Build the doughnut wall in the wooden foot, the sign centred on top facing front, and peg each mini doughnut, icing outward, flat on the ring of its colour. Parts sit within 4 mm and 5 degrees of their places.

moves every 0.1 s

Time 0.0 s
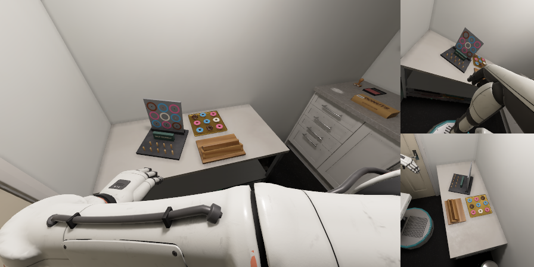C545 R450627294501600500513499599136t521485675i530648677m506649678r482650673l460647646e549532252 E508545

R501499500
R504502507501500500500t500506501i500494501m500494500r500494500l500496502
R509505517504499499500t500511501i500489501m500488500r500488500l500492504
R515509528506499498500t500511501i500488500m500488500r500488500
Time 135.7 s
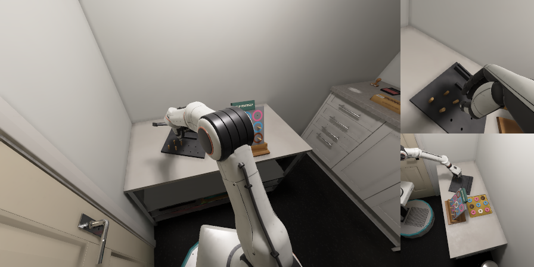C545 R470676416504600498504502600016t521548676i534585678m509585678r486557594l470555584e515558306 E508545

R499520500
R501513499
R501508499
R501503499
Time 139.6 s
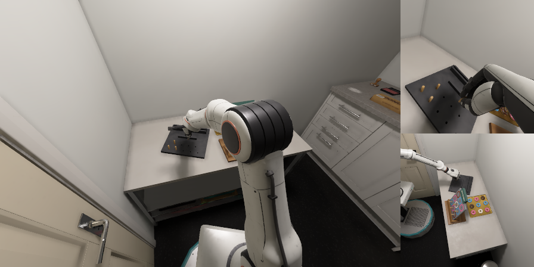C545 R485667413496599510483489598000t522556676i534576678m509575678r486558585l470557577e527547297 E508545

R541484485509488505500
R539487485510489505500
R540489486511490505500
R542490486512492504500
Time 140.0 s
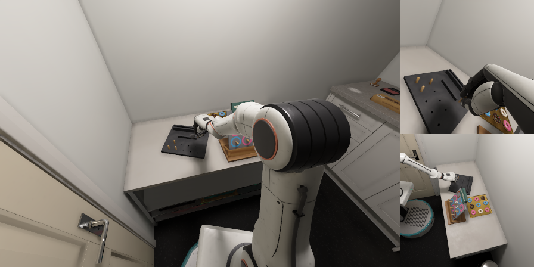C545 R502660408487596525468472591000t522556676i534576678m509575678r486558585l470557577e538540288 E508545

R544489485513492504500
R545490485514493503500
R546491485515494503500
R546492486516495502500
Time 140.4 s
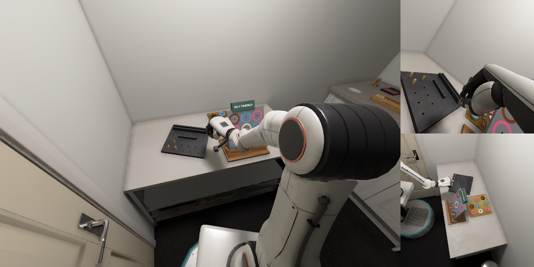C545 R520655403479587544462451578000t522556676i534576678m509575678r486558585l470557577e546538283 E508545

R546494487516496501500
R546495487516497501500
R547496487517497500500
R545496487517498499500
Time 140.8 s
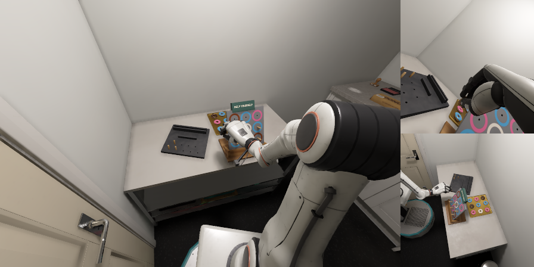C545 R539652398476573564459433562000t522556676i534576678m509575678r486558585l470557577e554539285 E508545

R544497488517499498500
R542498489517499497500
R539499490517500496500
R533501495515500496500
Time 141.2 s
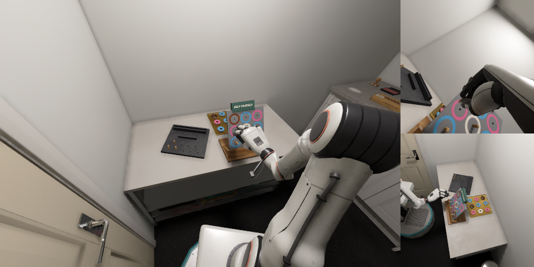C545 R556649395479556580455422542000t522556676i534576678m509575678r486558585l470557577e566544291 E508545

R524506504513500497500
R514509511509500497500
R504510514
R499508513
